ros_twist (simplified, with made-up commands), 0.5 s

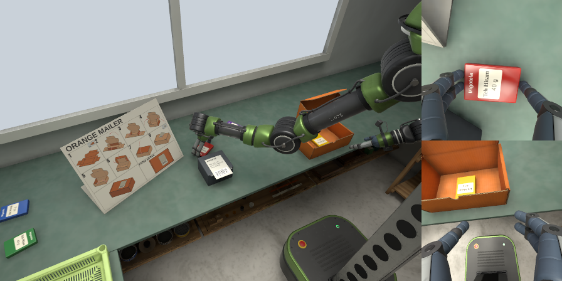R 249 -82 886, 64 3 -77, 0 -100 -3, 79, tips 0 -49 145, 12 47 147, -12 48 146. L 583 558 819, 15 9 -98, 55 -84 0, 95, tips 0 57 146, 12 -56 147, -12 -55 146. Base. Camera -227 882 1685, 66 -30 -68, -41 -91 0

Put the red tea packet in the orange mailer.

right_twist: {linear: {x: 0.000, y: 0.000, z: 0.000}, angular: {x: 0.00, y: 0.00, z: 0.00}}
right_gripper: {position: 0.079}
right_thumb: {thumb_x: 0.000, thumb_y: 0.000, thumb_z: 0.000}
right_index: {index_x: 0.000, index_y: 0.000, index_z: 0.000}
right_middle: {middle_x: 0.000, middle_y: 0.000, middle_z: 0.000}
left_twist: {linear: {x: 0.016, y: 0.001, z: 0.020}, angular: {x: 0.00, y: 0.00, z: 0.00}}
left_gripper: {position: 0.074}
left_thumb: {thumb_x: 0.000, thumb_y: -0.023, thumb_z: 0.000}
left_index: {index_x: 0.000, index_y: 0.016, index_z: 0.000}
left_middle: {middle_x: 0.000, middle_y: 0.018, middle_z: 0.000}
cmd_vel: {linear: {x: 0.000, y: 0.000}, angular: {z: 0.000}}
